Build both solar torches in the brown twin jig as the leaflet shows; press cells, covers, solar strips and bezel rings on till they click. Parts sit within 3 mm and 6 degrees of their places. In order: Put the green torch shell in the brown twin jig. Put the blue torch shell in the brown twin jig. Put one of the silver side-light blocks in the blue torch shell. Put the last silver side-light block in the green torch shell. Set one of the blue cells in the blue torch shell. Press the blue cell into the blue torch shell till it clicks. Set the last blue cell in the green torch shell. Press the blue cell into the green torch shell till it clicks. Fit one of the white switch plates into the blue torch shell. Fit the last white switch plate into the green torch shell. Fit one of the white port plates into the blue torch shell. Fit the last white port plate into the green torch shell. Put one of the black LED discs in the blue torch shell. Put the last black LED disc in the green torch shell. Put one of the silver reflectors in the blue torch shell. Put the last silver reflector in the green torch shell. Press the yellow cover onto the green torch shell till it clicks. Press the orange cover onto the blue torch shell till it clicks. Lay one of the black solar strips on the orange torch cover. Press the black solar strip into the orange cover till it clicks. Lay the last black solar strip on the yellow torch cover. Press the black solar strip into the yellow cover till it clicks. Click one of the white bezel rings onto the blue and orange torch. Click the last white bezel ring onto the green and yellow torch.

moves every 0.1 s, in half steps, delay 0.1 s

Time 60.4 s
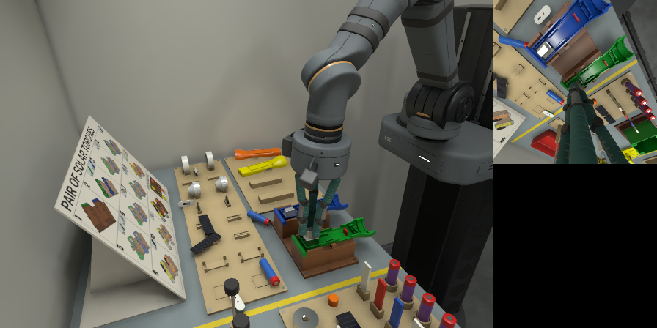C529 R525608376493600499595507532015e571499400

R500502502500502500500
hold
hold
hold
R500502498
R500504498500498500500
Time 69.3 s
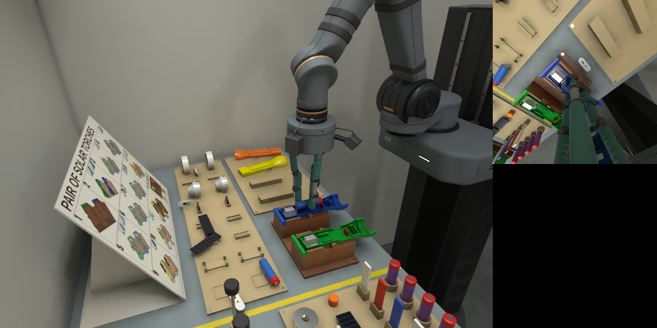C529 R530612406500600500472500596028e566494420

R502506500
hold
R500502500
hold
hold
R500502500500500500510
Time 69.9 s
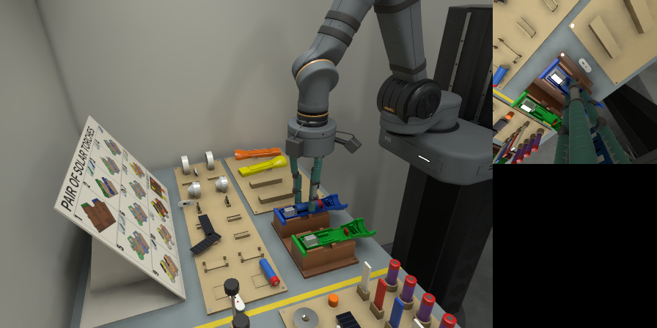C529 R530613406499600500472500596028e566494419

R500502500500500500508
hold
hold
R500490500
R500474500
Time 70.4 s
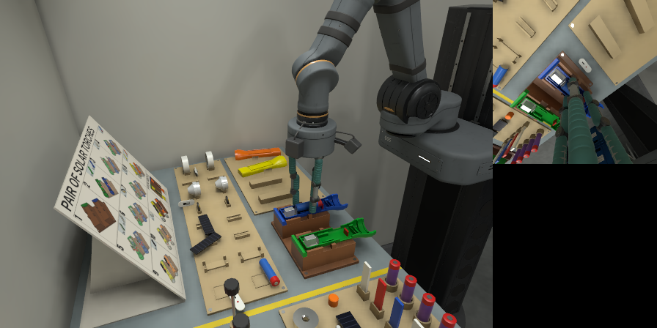C529 R530613406499600500472500596037e566494419

R505474491500500498500
R510486474501500496500
R509500470
R505510483
R502512498
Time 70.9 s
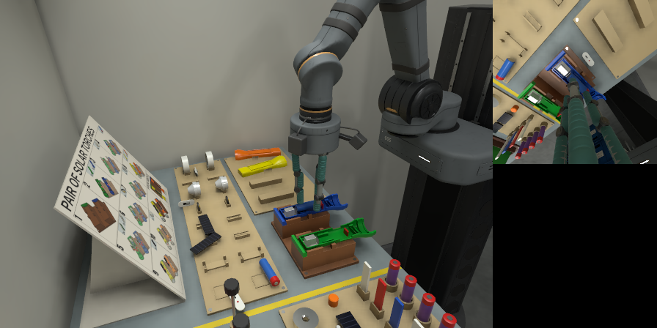C529 R532609402501600501472500596036e569493418

R498512502
R500514502
R500518500
R500516500
hold
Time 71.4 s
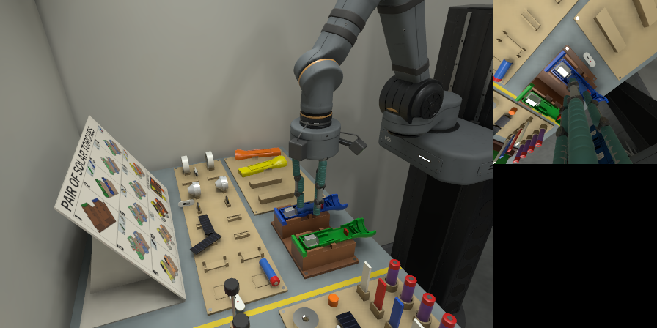C529 R532612402500600501472499596036e567494417

hold
R500502498
R497492496
R487482484498504498500
R474476468498510498505
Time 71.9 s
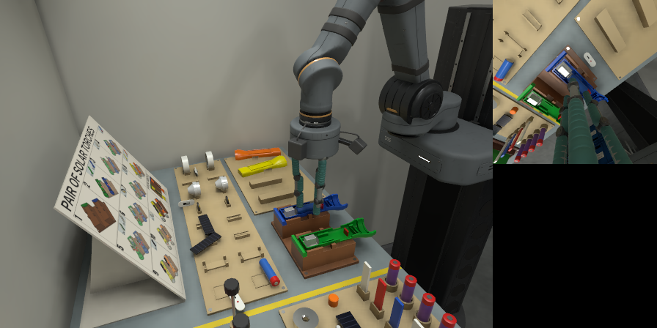C529 R531611401501600501472500596036e567494417

R457488446498518498500
R441502426498526498500
R434510416498530498500
R431514412496530501500
R432518416496528501500
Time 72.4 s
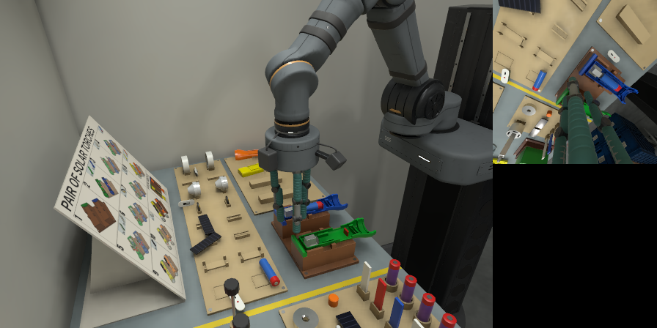C529 R517609383503600499493501600041e558500408

R436522419496526501500
R447528438496522503500
R465532457496516503500
R480528477
R492522491
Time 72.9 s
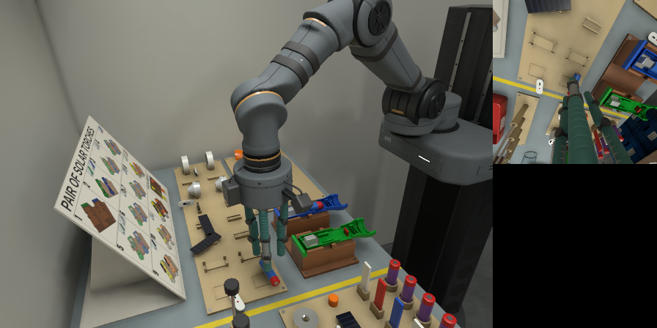C529 R503617367503600497514503599041e546514397

R498512498498500502500
hold
hold
R498508500500502500500
R498516500
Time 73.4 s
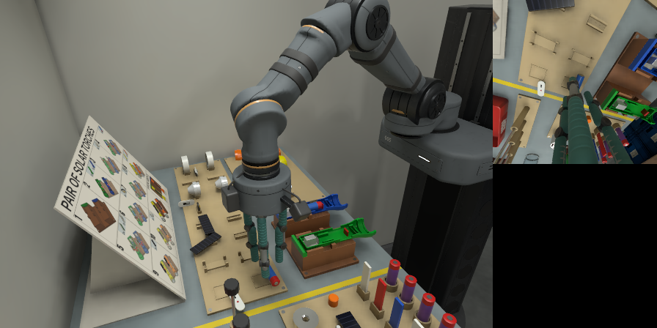C529 R502619366502600496514503599041e544516396

R498522500500502502500
R500526500
R502522500
R500514500
R498508500
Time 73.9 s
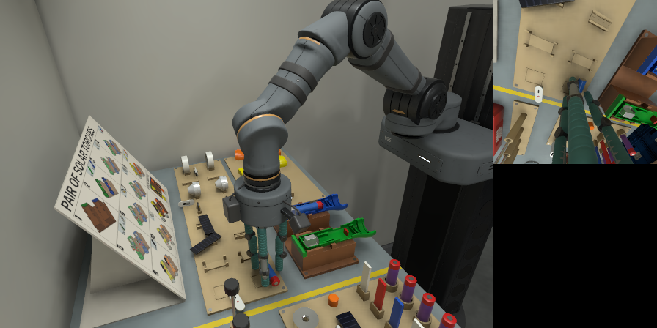C529 R502625366501600497515503599041e543518394

hold
hold
R500498500500500500483
hold
hold
hold
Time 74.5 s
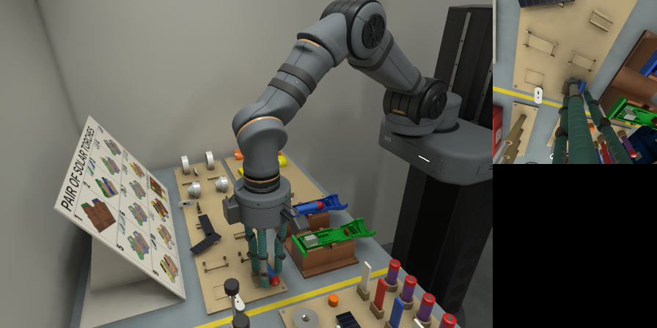C529 R502625366501600497515503599036e543519394

hold
hold
hold
hold
R500494500
R500484500
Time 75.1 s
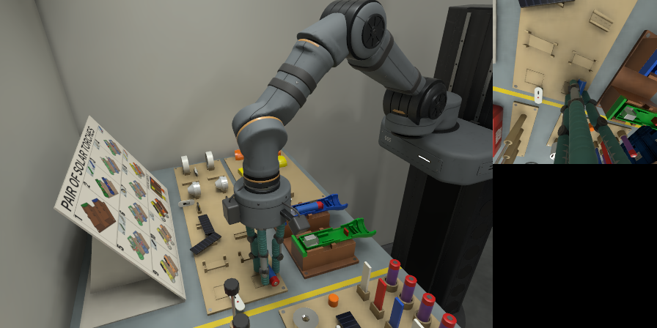C529 R502625366501600497515503599028e543519394

R502464502
R504446501500496500500
R513442504500484500500
R524448508502472500500
R539464514502456500500
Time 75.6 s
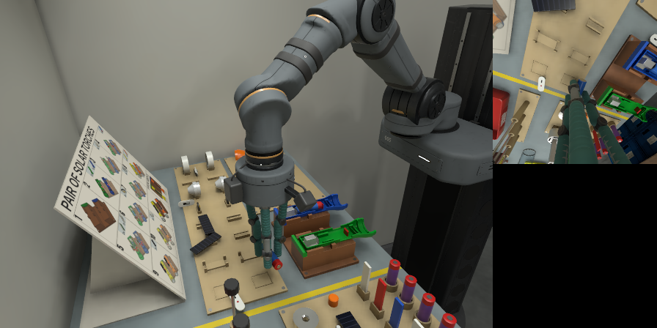C529 R504613367500600496507504600028e547513397

R552478518502442502500
R556484519502436502500
R556486519502434500500
R556488521502434500500
R556490521502434500500
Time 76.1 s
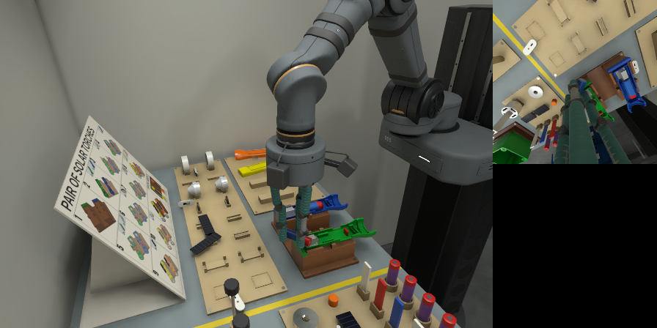C529 R518608372500600498452502588028e557503402

R558488519504432499500
R558488519504432499500e541478514
R554492520502436500500e541480514
R550496518502442500500e533484515
R539510514502454500500
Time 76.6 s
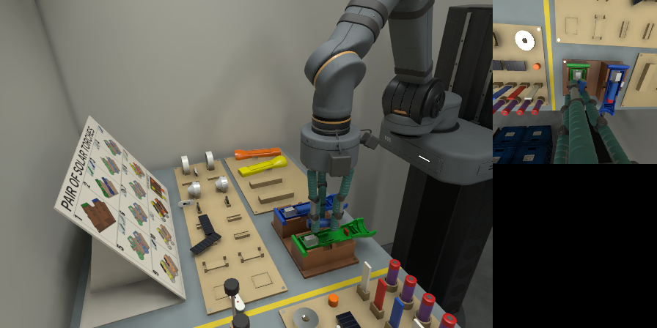C529 R534605377500600500410500543028e568496407

R526524508502468500500
R513528504502484498500
R504522501
R500512500
R500504500
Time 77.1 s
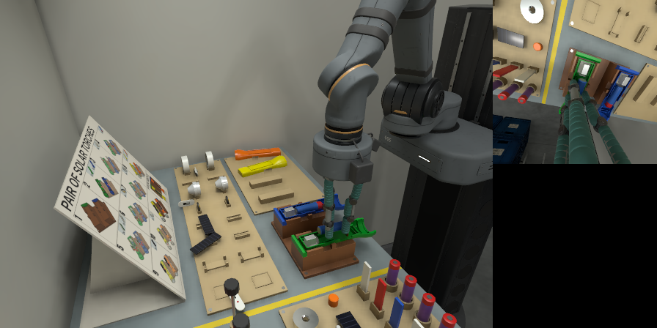C529 R539610379501600501403501523028e569495407

hold
hold
R500502500
R498504500
R498508500
R498508500
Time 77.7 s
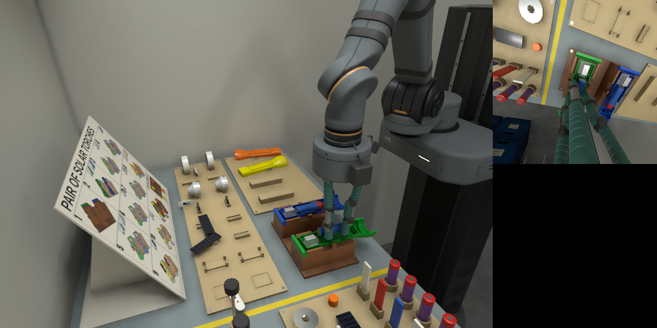C529 R538611379501600501403501523028e569496406

R500508500
R500508500
R500506500
hold
hold
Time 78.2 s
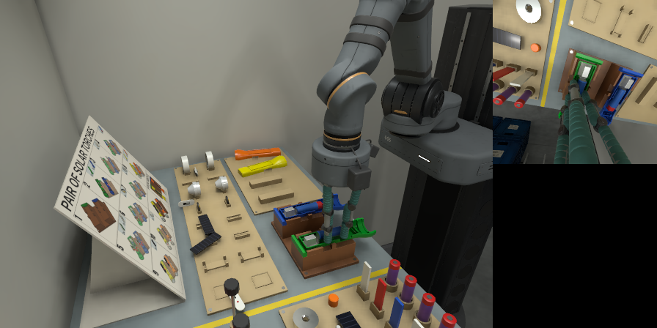C529 R538613379501600501403501524028e568497405

hold
R500500500500500500510
R500500500500500500508
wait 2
R500492500
R500474500
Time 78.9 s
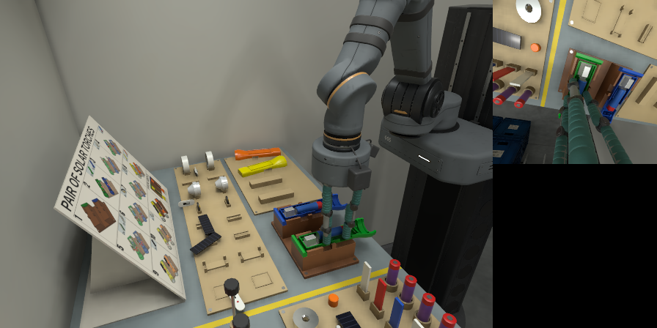C529 R538613379501600501403501524036e568497405

R498472511
R492486526
R492500528
R494508515
R499512504
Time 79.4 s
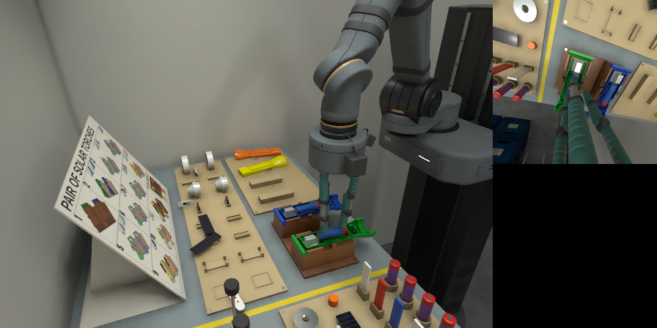C529 R537609383501600500403501523036e569495410

R500514500
R502514500
R500518500
R500516500
hold
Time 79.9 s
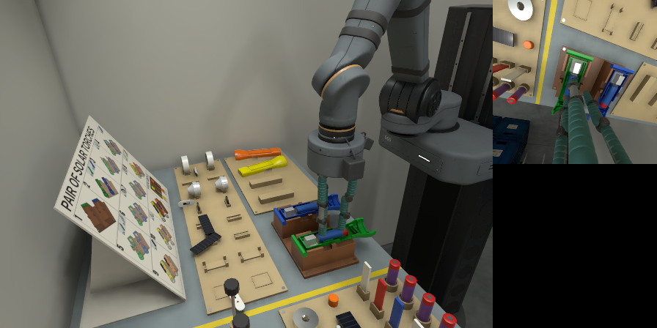C529 R537612383501600500403501524036e568495409

hold
R500500502
R498490502
R485476509
R469468519500500502531
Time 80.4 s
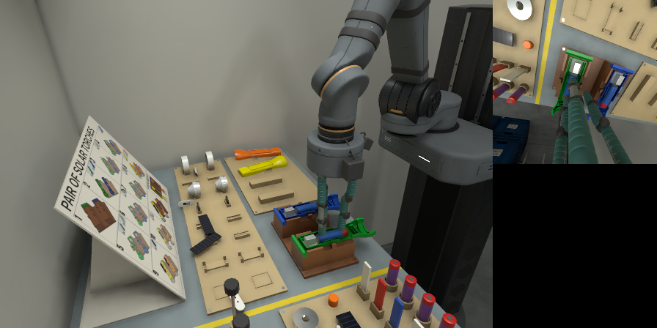C529 R537611383501600501403501524036e568495409

R443478536
R421494547
R406506556
R400510559500502500500
R401510561
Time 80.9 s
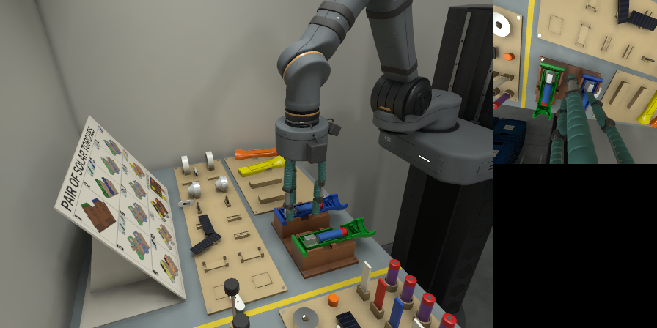C529 R520607394500600501403500524058e559496416

R401510561500502502500
R401510561
R399510561
R399512561501502504500
R400512559
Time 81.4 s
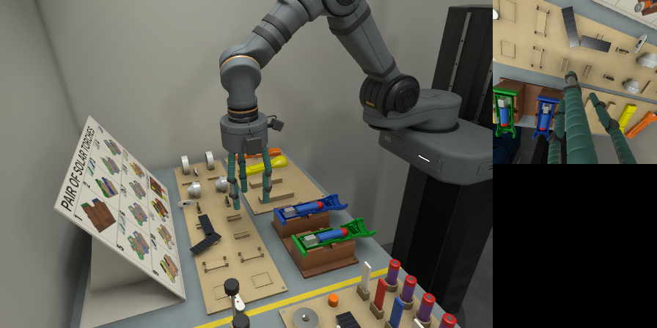C529 R493610411501600501403501525067e539505425

R400510559
R400510559
R402512559503502504500
R406512556
R420516543
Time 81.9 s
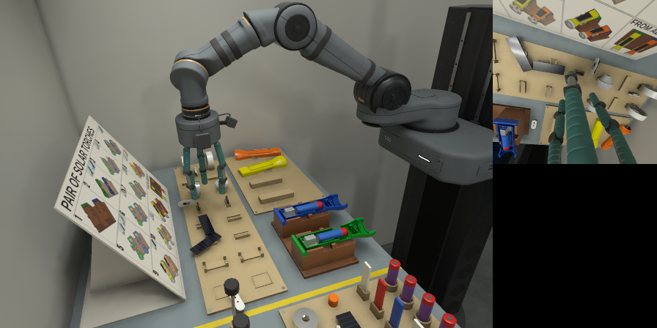C529 R466613428500600502404500527067e521522435

R435520535
R455520524
R475518510
R490512502
hold
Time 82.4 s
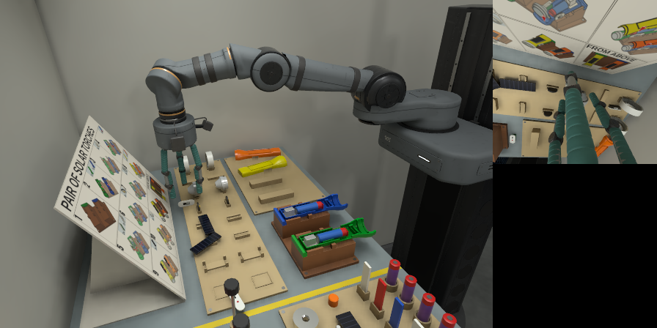C529 R451618436500600502404499527067e510544441

hold
hold
R498506498
R495512497
R495520497502502500500
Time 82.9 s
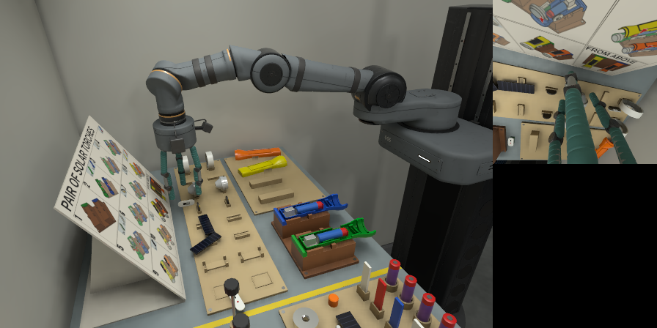C529 R451619436499600502404498527067e510544441

R498526498
R500522498
R498514500
hold
hold
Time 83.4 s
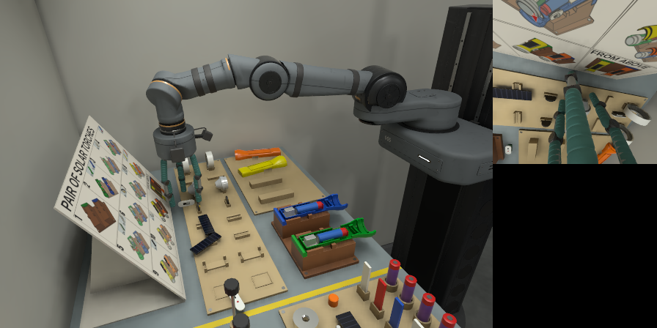C529 R450625436499600503404498528067e509548440

R500500500500500502481
hold
R500498500500500500500
R500500500
hold
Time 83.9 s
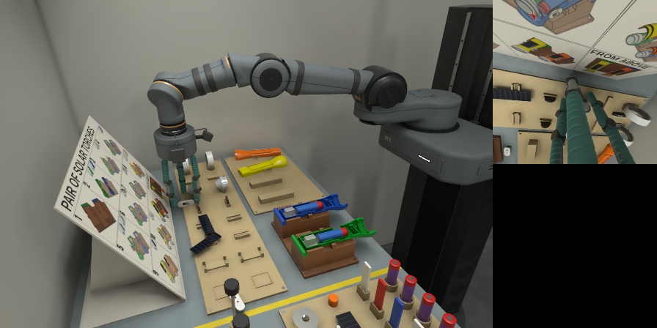C529 R450625436499600503404498528055e509547440

hold
hold
hold
R500494500
R500484500
R500464500
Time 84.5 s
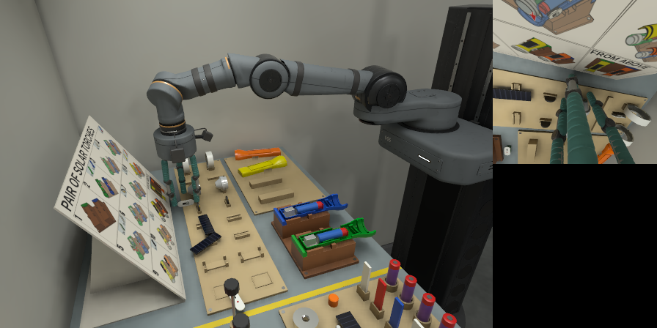C529 R450624436499600503404498528054e509547440

R504446499500502500500
R513440496498512498500
R525446494498524498500
R541464489498542498500e536416482
R554480483498556498500
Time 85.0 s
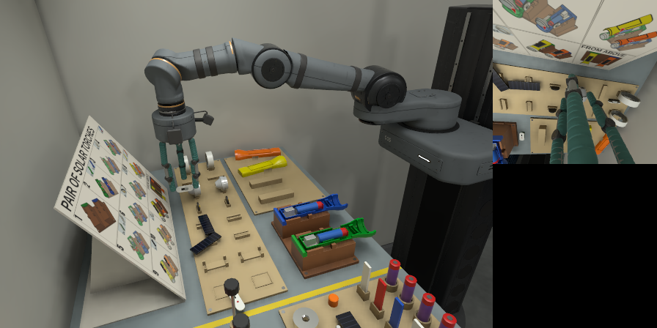C529 R452611435499600502407498537054e512538440

R563492478498562498500
R565496479497564496500
R566498481495566497500
R565498479495568497500
R567498479497568494500
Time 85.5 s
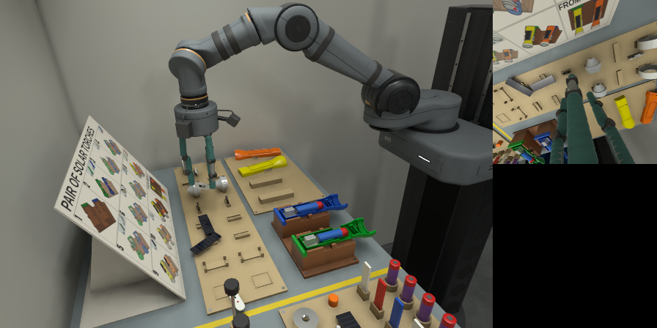C529 R469608430500600499443501582054e525519434

R565496479497566494500
R564498479497566494500
R566498481499566492500
R566496481499568492500
R564496479497568492500
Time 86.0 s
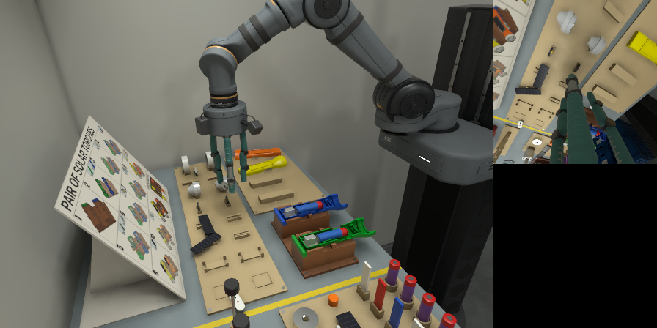C529 R487608424502600495503505600054e539509428

R564498479497566492500
R564498479499566492500
R564496479499566492500
R565496479499566492500
R564496479498566490500
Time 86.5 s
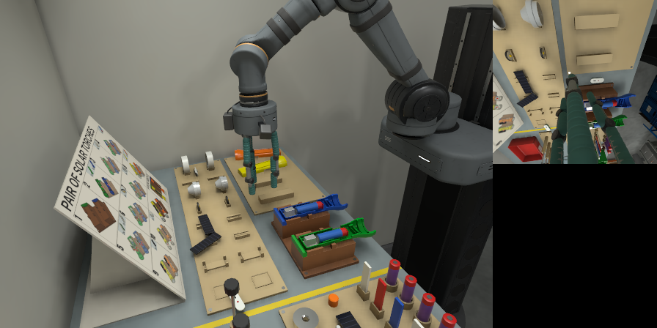C529 R504607418503600491563505578054e552502424

R564498479498566490500
R564498479500566488500
R566496481500566488500
R564496479500566488500
R562498480498564490500
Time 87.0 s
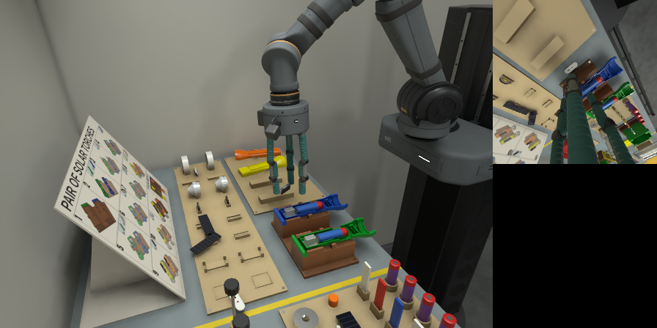C529 R522606412505599487597499525054e566497421

R552506483498554490500
R540514487501542492500
R523518492501526494500
R512518496500512498500
hold
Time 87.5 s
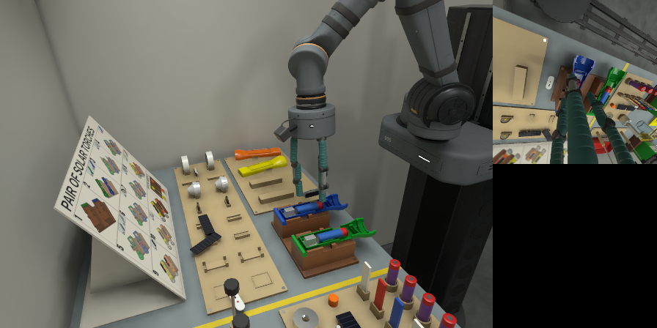C529 R535608408506599485598491480054e574495419

hold
R500500500
hold
hold
R502502498500502498500
R502506498
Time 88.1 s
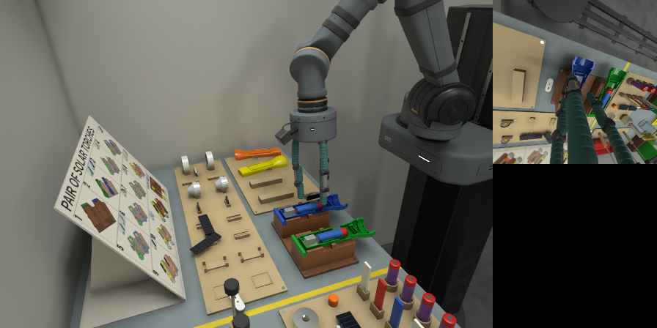C529 R535609408505599484597491478054e574496419

R502508498500502500500
R502508498
R502508500
R500508500
R500508500
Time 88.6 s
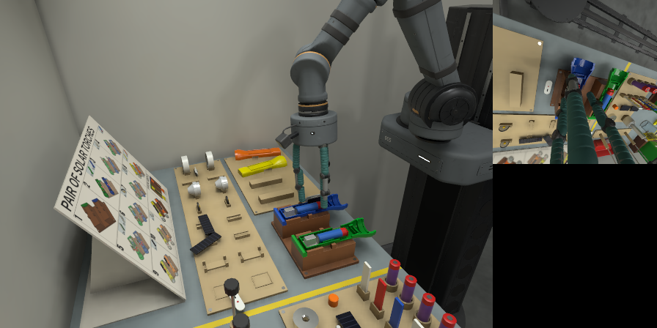C529 R536612408506599484597491477054e572496419

R500506500
R500504500
hold
hold
R500500500500500500510
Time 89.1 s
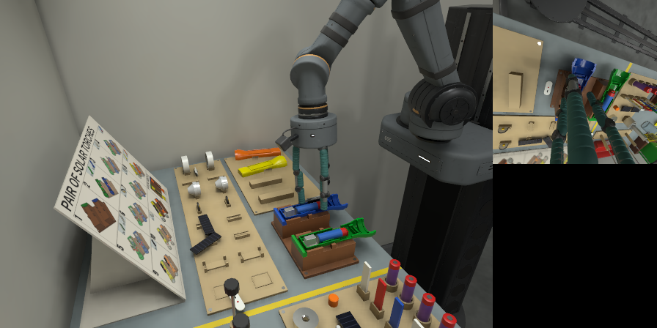C529 R536613408506599484597491477054e571497419

R500500500500500500508
hold
hold
hold
hold
R498492502
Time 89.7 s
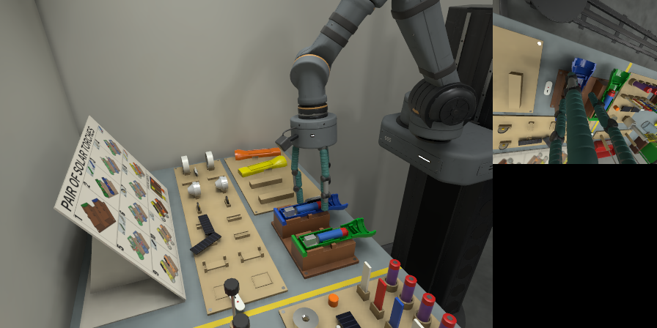C529 R536613408506599484597491477062e571497419

R493484507
R479480520500496502500
R462480530502492502505
R439486548503490504500
R421496562503488506500
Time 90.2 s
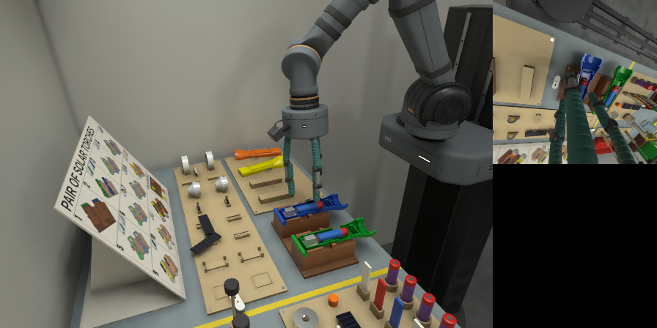C529 R530608413505599485598492481065e571496420

R412502567503484506500
R410502569505484507500
R410502569505484507500
R410502569503484508500e441532536
R408504570503484508500
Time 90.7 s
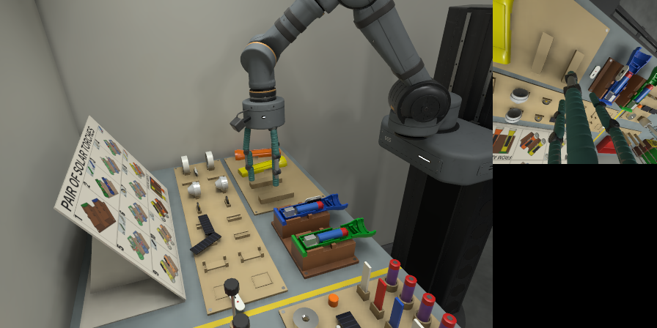C529 R506608432502599490600497495067e554501430

R410504569504484510500
R410502569506484509500
R410502569506484509500
R408502568504484510500
R408502570504484510500
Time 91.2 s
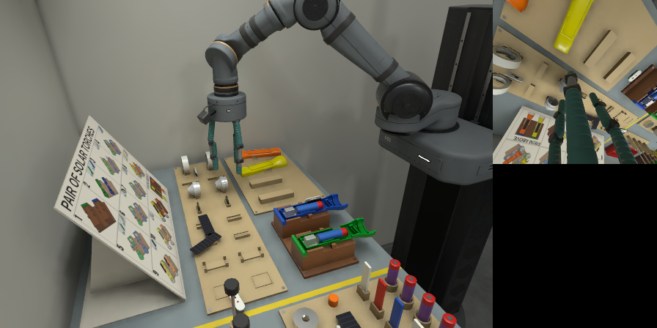C529 R481609451497600494599503511067e537511442

R408502570503484508500
R410504567503484508500
R417508562504484510500
R426514555504486510500
R448526539
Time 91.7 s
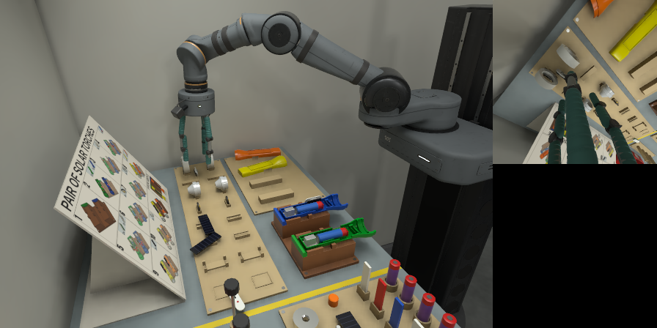C529 R457611469493600496596508526067e520525457

R467536524501496504500
R483532509501496504500
R494522501
R498512498
hold
